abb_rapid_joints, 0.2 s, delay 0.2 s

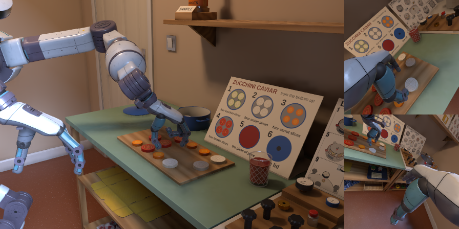R joints 50 135 -39 135 85 -17 40, 490 -491 186, 0 0 -100, 100 0 0, 119, tips 21 -14 152, 30 130 154, 6 130 155. L joints 135 7 -110 87 63 -73 95, 812 -171 87, 0 2 -100, -99 -12 0, 42, tips 22 -15 147, 21 -101 149, 9 -55 93. Torso joints 332. Base. Camera 731 -1199 543, 8 95 -32, 100 -9 0
T_ROB_R: MoveAbsJ [50.4,135.0,-39.2,135.4,85.1,-17.2,40.1], vmax, fine, tool0;
T_ROB_R: g_MoveTo 119.0;
T_ROB_R: Set_thumb [21.3,-13.5,151.9];
T_ROB_R: Set_index [30.0,129.6,153.6];
T_ROB_R: Set_middle [5.7,130.2,154.5];
T_ROB_L: MoveAbsJ [134.6,7.0,-109.7,87.4,63.1,-73.1,95.3], vmax, fine, tool0;
T_ROB_L: g_MoveTo 41.9;
T_ROB_L: Set_thumb [22.0,-15.3,147.3];
T_ROB_L: Set_index [21.4,-100.7,148.8];
T_ROB_L: Set_middle [8.5,-54.5,92.5];
Set_torso [331.6];
Set_base [0.0,0.0,0.0];

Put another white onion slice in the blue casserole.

T_ROB_R: MoveAbsJ [50.5,135.1,-39.3,135.4,85.3,-17.1,39.9], vmax, fine, tool0;
T_ROB_L: MoveAbsJ [132.9,6.8,-110.5,87.4,60.8,-70.8,96.8], vmax, fine, tool0;
T_ROB_L: g_MoveTo 41.8;
T_ROB_L: Set_thumb [21.0,-15.7,147.1];
T_ROB_L: Set_index [21.3,-100.2,148.2];
T_ROB_L: Set_middle [8.6,-54.6,92.1];
Set_base [0.1,0.0,0.0];
